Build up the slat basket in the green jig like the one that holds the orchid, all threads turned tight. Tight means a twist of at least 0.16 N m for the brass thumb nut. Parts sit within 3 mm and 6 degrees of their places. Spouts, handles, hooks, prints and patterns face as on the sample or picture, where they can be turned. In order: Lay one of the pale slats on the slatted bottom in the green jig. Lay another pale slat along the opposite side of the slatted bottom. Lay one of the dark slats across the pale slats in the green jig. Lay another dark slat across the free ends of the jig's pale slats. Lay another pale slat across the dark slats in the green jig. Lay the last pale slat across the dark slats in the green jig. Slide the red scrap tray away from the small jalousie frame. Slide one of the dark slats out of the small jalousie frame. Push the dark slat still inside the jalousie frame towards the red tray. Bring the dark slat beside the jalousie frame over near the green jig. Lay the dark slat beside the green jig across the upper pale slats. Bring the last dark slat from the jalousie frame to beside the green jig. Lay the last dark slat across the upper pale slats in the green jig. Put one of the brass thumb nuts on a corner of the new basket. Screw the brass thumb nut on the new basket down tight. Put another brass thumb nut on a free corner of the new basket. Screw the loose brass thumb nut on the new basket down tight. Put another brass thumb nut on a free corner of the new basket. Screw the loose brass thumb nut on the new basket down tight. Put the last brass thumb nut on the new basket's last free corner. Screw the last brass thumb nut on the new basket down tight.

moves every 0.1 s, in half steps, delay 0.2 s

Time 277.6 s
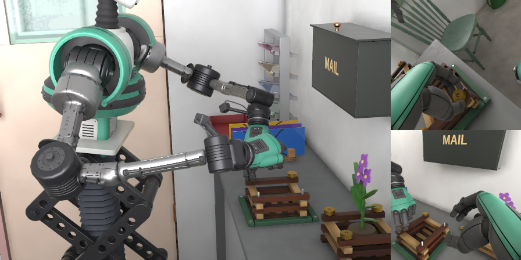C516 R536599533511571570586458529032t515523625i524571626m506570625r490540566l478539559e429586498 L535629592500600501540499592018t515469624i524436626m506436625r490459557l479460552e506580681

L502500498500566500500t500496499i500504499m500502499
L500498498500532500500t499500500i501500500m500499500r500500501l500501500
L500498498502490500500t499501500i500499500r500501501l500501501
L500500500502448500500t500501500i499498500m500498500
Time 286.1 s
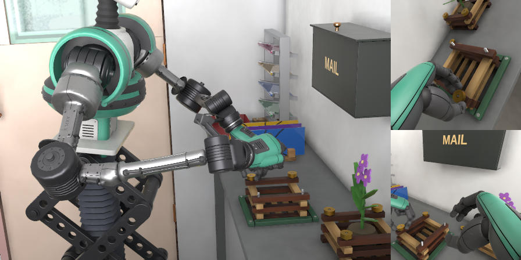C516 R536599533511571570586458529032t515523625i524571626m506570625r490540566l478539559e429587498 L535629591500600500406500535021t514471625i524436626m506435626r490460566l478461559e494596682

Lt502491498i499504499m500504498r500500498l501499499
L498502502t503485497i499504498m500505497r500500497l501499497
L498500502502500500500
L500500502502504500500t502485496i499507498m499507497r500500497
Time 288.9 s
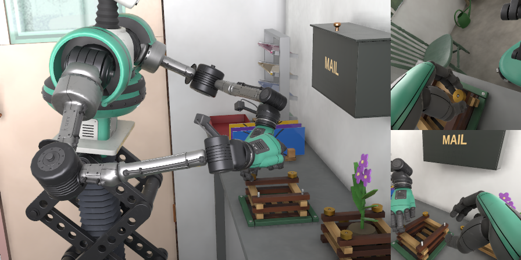C516 R536599533511571570586458529032t515523625i524571626m506570625r490540566l478539559e429587498 L535629592501600501545499589022t515472625i524435626m505436626r490457556l478458551e505580682

L500498500498396500500t500503500i500496500m500495500r500501504l500502503
L498498500498394500500m501495500l501503504
L496500497500396500500m501499500r500502507l500502503
L498500498500396498500t499500500r500500504l501502503
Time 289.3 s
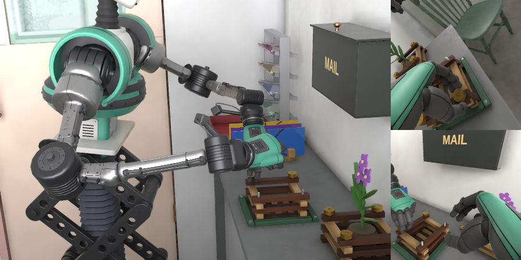C516 R536599533511571570586458529032t515523625i524571626m506570625r490540566l478539559e429587498 L535630592500600501474499596030t516475625i524431626m506430626r490458559l478460554e500584693

L500498498500394498500i500501500r500500504l501501503e484538468
L500498498500394498500r500500502l501501503
L500500500500394500500r500501503
L500500500502394500500t500497500i500503500m500503500l500499502e491534414
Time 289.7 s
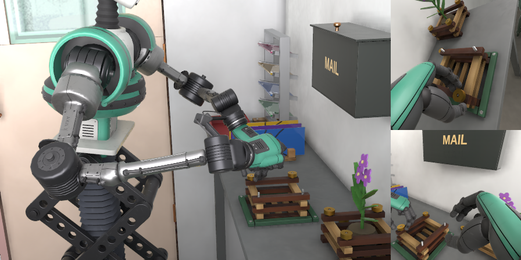C516 R536599533511571570586458529032t515523625i524571626m506570625r490540566l478539559e429587498 L535630592500600501414500552029t515475625i524431626m506431626r490459564l479461557e496591687

L498500500502404500500t500495499i500503499m500503499
L498500498504418499500t500498500i500502500m500502500
L498500500504450501500l500500501
L498500500502480500500
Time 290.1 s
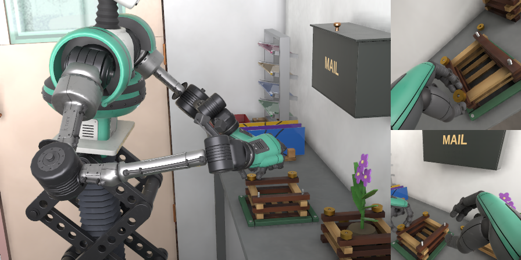C516 R536599533511571570586458529032t515523625i524571626m506570625r490540566l478539559e429587498 L535629591500600500401500485023t515472624i524434625m506433625r490460566l479461559e494598670

hold
hold
L498500502502502500500t500497500i500504500m500503500
L498500500502506500500t500495500i500506500m500506500
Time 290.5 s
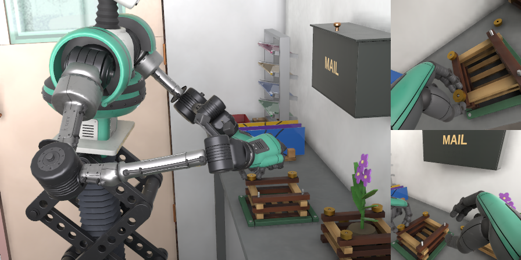C516 R536599533511571570586458529032t515523625i524571626m506570625r490540566l478539559e429587498 L535630592500600501403501477024t515473625i524434626m506433626r490460566l479461560e493598668

L500500500500518502500t500495500i500504500
L500500502500530502500t500499500m500501500
L500500502500540500500t501488496i499508497m500504497r500500499l500500499e509488542
L498500502500544500500t501476491i498514495m499509495r500500497l501500497
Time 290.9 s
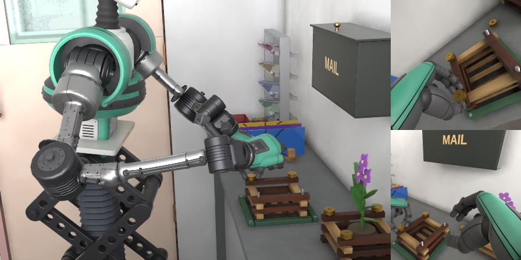C516 R536599533511571570586458529032t515523625i524571626m506570625r490540566l478539559e429587498 L535629592500600501400500492020t516471625i524436626m506437626r490460566l479461560e494597671

L498500500500546500500t502468486i497518493m499513493
L500500500500548500500t501470488m499512495r500500497
L500498500500548500500t500471488m500513495r500500497l501500497
L500498502500546502500
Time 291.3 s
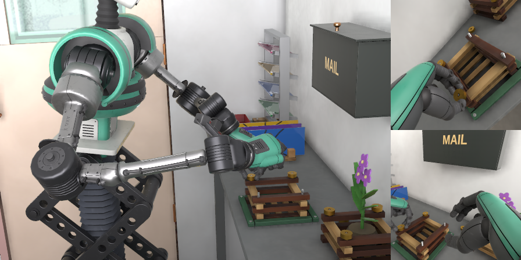C516 R536599533511571570586458529032t515523625i524571626m506570625r490540566l478539559e429587498 L535630592500600502402500522015t517468624i525437626m505438624r490460563l479461557e495595680

L502498502500546502500i497518494r500500497
L500500502498548500500r500500497l500500498e509476538
L500500502498548500500
L500498500500548502500
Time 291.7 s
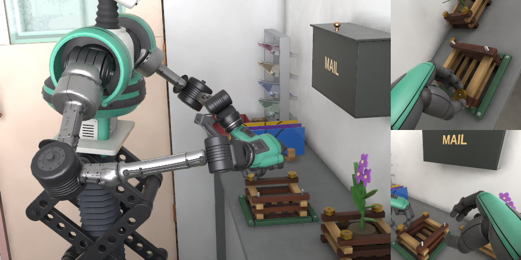C516 R536599533511571570586458529032t515523625i524571626m506570625r490540566l478539559e429587498 L535630592501600501418500558015t518468624i525437626m506439625r490460559l479461554e496591688

L500500500500546502500t498471487m500512494r500499498l500499498
L500500500500546502500
L500498502500548500500
L500498500500546500500t497471488r499499499l500499499
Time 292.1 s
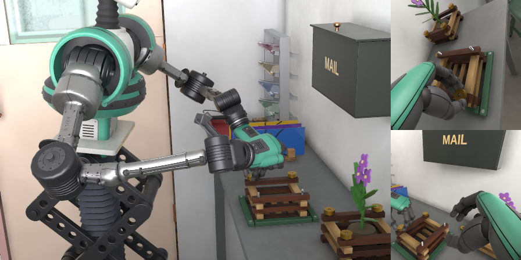C516 R536599533511571570586458529032t515523625i524571626m506570625r490540566l478539559e429587498 L536630592500600501439499579015t518468624i525437626m506439625r491459558l479460552e498587692

L500498500500534500500
L500498500500524500500
L498498500500518502500t496472488i496518493r500498499l500499499
L498498500500518502500
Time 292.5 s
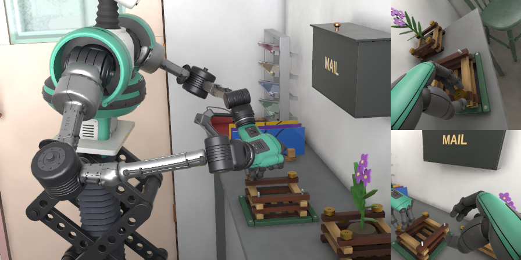C516 R536599533511571570586458529032t515523625i524571626m506570625r490540566l478539559e429587498 L536630592501600501461499592015t519468624i526437626m506439625r490459557l478459551e500584694

L498498500500518500500
L500498500500494500500t495471488m500511495
hold
L498498500500494500500
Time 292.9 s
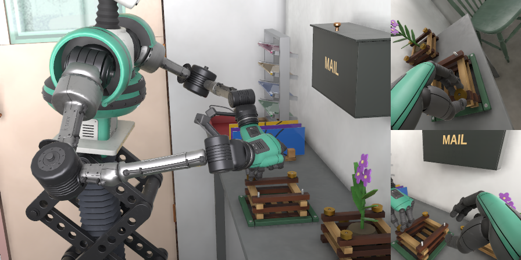C516 R536599533511571570586458529032t515523625i524571626m506570625r490540566l478539559e429587498 L536630592500600501466499594015t518468624i525437626m506439625r490457556l478458550e500583694

hold
hold
Lt497485495i498509497m500506498
Lt501500500i500500501m500501500
Lt500501500i500499500m500499500
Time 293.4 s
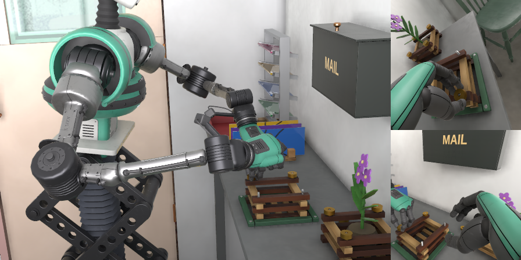C516 R536599533511571570586458529032t515523625i524571626m506570625r490540566l478539559e429587498 L536630592500600501463499593016t517469624i526437626m506439625r490457556l478458550e500583694

Lt500501500i500499500m500498500
Lt499501499i500498499m500497499
Lt499502500i500498500m500497500
Lt498506500i499494499m500493500r500501504l500501503
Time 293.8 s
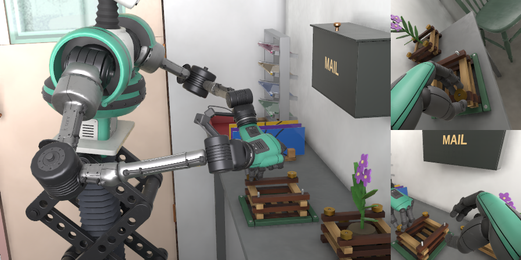C516 R536599533511571570586458529032t515523625i524571626m506570625r490540566l478539559e429587498 L536629592500600501463499593020t518471624i526435626m506437625r490457556l478458550e500583694

Lt498505500i498496499m500493500
Lt498503500m500496500r500502507l501502506
Li499500500l500501503
Lt499500500r500500503
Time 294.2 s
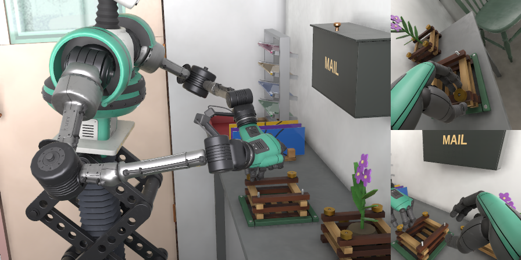C516 R536599533511571570586458529032t515523625i524571626m506570625r490540566l478539559e429587498 L536629592500600501464499593031t516476624i524430625m506430625r490458560l478459554e500583694

Lm500501500r500500502l501501503
Lr500500502
Ll501501503
Lr500500502
R505504505496502501500t500501500i500499500 L501488504t499501500i500499500m500499500r500501501l500500501
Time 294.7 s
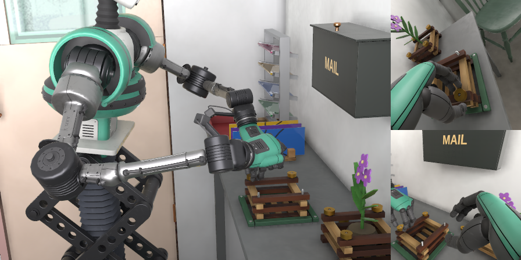C516 R536599533511571570586458529032t515523625i524571626m506570625r490540566l478539559e429587498 L536629592500600501464499593030t516476624i524430625m506431625r490459565l479461558e500583694

R517514510488504502500 L503468508498496502500
R535528523477506505500 L511446524491490507500
R556546536468506510500 L522430549480482511500
R569558542462508511500 L533426573474476515500
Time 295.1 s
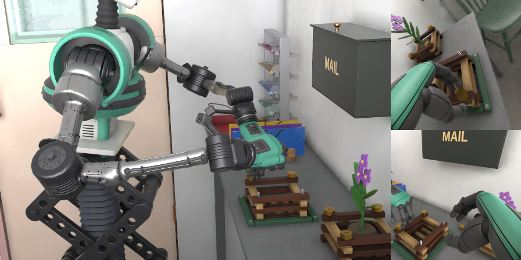C516 R540603535511577563588463530031t515524625i524570626m506570625r490540566l478539559e431584496 L537623594498600498461501592032t515477624i524430625m506430625r490460566l479461559e500582696

R575564544460508511500 L537430586472474516500
R579562545458508511500e596516523 L538434590470474514500
R585556544458510511500e601530542 L538436590468474512500
R591552540456514510500 L538438590468474510500
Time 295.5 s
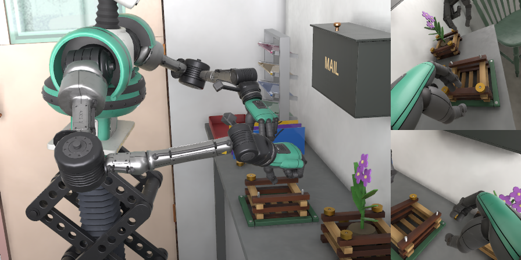C516 R555617543505592539592480535031t515524625i524570626m506570625r490540566l478539559e449582497 L544608610491597477444514581032t515477624i524429625m506430625r490460566l479461559e492577712

R594546539457518508500 L538436590467472508500
R592546536461518507500 L536438590467472508500e442466559
R585550531467516506500 L534438589467474506500
R564552521477512503500 L534438589467474502500
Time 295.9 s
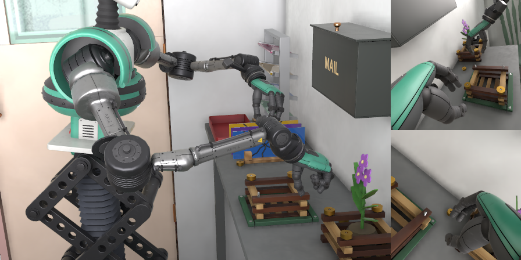C516 R574628550501599510596497528031t515524625i524570626m506570625r490540566l478539559e471587510 L551594628492587452428528563032t515477624i524429625m506430625r490460566l479461559e480571726

R533548508488506500500 L533442585468476500500
R512534502496502499500 L527450570474478499500
L520464549482484500500
R500504500 L510478528488490498500
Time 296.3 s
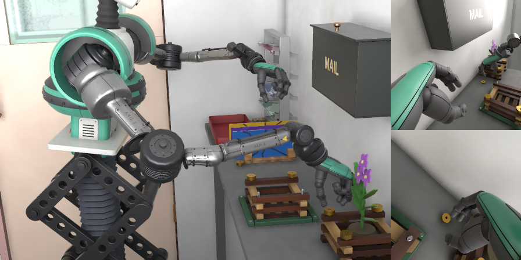C516 R582637552499600499597501523031t515524625i524570626m506570625r490540566l478539559e480588519 L558582643501576435419539544032t515477624i524429625m506430625r490460566l479461559e469565734

L504492513
hold
hold
hold
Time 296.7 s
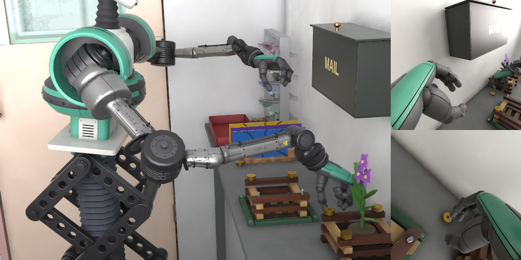C516 R582638552499600499597501523031t515524625i524570626m506570625r490540566l478539559e479589519 L560578649506571430417543536032t515477624i524429625m506430625r490460566l479461559e466564735

hold
R518504504
R533514510
R537532513
R529546510t500503500i500497500m500497500
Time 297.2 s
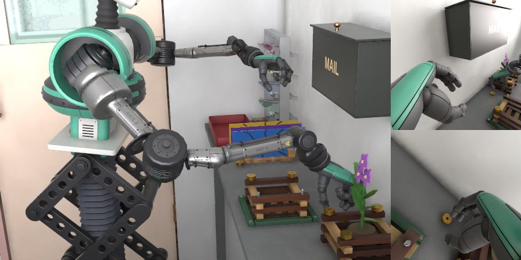C516 R586639553499600500597501523031t515524625i524570626m506570625r490540566l478539559e482588523 L560578648506571430417543536032t515477624i524429625m506430625r490460566l479461559e467564735

R516544504t500504499i500496499m500498499
R504534501t501508498i499494499m500496499r500500498l501500498
R500520500t500501500i500498500m500499500r501500500l501500500
R500506502500500498500i500501501m500499501r500500501
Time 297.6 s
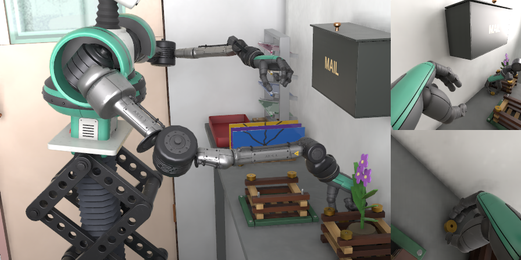C516 R590648554499600499597501523024t515528624i524566625m506568625r490540566l479539559e486589528 L560578649506571430417543536032t515477624i524429625m506430625r490460566l479461559e467564735

Rt500499500i500499499m500501500r500500501l500500501
Rt501507499i500496499m500497499r499500498l500500499
Rt501512497i499493498m500495498r500500497l500500497
Rr500500497
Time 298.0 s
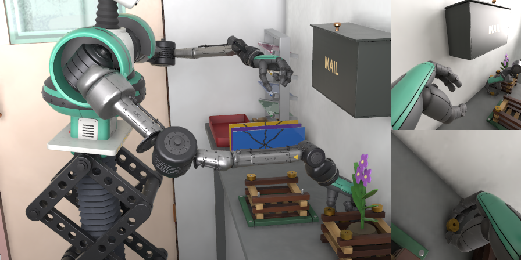C516 R590649554500600500597500523022t515528624i524565625m506567625r490540566l479539559e486589529 L560578649506571430417543536032t515477624i524429625m506430625r490460566l479461559e467564735

R500500500t501509498i499494499r500500497l501501497
Rm500497499r500500497
Ri499493498m500496499r500500497l501501498
Rt501509498i499493498r500500497l500500498
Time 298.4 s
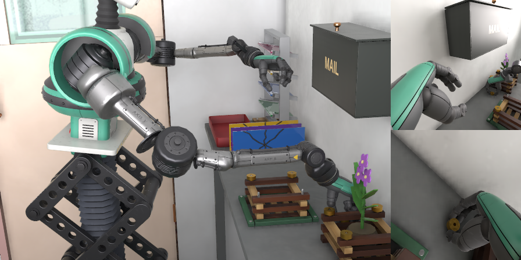C516 R590649554500600500597500523019t515531624i524564625m506565624r490540562l479540555e486589529 L560578649506571430417543536032t515477624i524429625m506430625r490460566l479461559e467564735

hold
Rr500501497l500500498
hold
hold
R500502500r500501498l500501499
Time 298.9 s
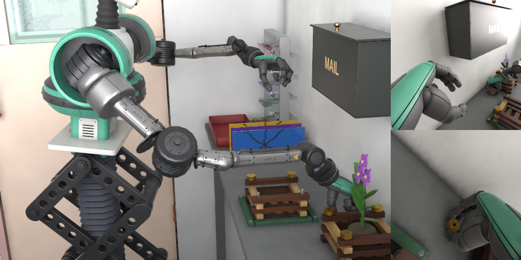C516 R590649554500600500597500523018t515530624i524564625m506564624r490541558l479540552e486589529 L560578649506571430417543536032t515477624i524429625m506430625r490460566l479461559e467564735

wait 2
R488490500r499502499l500501499
R474474501500498500500t501508498i499494499m500497500
R461452503500482500500i499495499m500498500
R453438506500462500500t501507498
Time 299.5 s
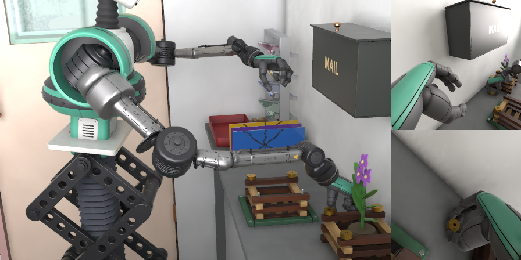C516 R588648555499600499597501524019t515530624i524564625m506564624r490542556l478541551e483590526 L560578649506571430417543536032t515477624i524429625m506430625r490460566l479461559e467564735

R448430509500450500500
R446430515500446500500
R443434521502446502500
R440440524502446502500
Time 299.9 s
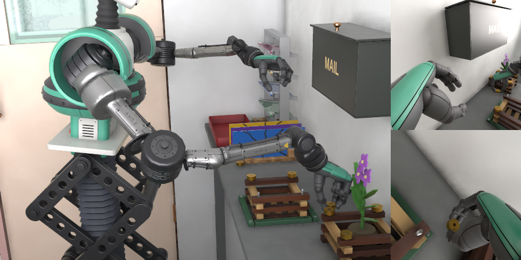C516 R577633557500600499585500553019t515530624i523564626m506564625r490543556l478542551e478587516 L560578648506571430417543536032t515477624i524429625m506430625r490460566l479461559e467564735

R442456529500448502500
R450476528500454500500t502506499
R473502521502464502500
R496518512502476502500
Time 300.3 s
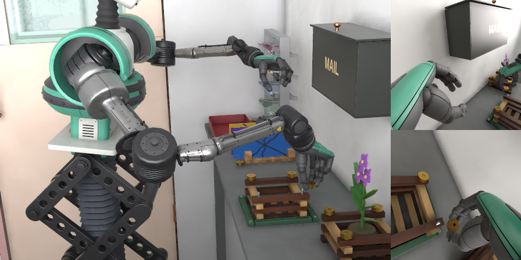C516 R566624561500600499563501578019t515530624i523564626m506564625r490543556l478542551e475585512 L560578648506571430417543536032t515477624i524429625m506430625r490460566l479461559e467564735

R507516507
R504506503500496500500
hold
hold
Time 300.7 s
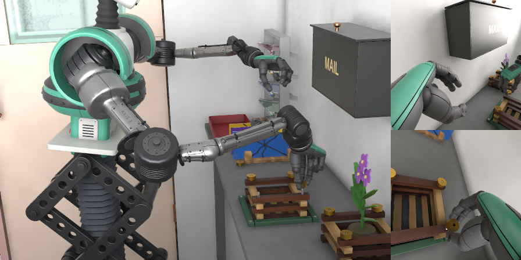C516 R565627564499600499551501586019t516530624i523564626m506564625r490543556l478542551e477585514 L560578648506571430417543536032t515477624i524429625m506430625r490460566l479461559e467564735

hold
hold
hold
R502500498
R503504496502500500500
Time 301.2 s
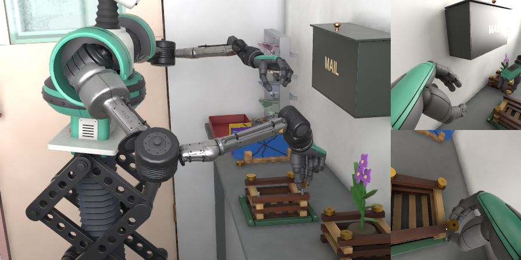C516 R565627564500600499551501586019t516530624i523564626m506564625r490543556l478542551e477585514 L560578649506571430417543536032t515477624i524429625m506430625r490460566l479461559e467564735

R500508498t500507498r500500501l500500501
R498510500
R500510502
R500510500
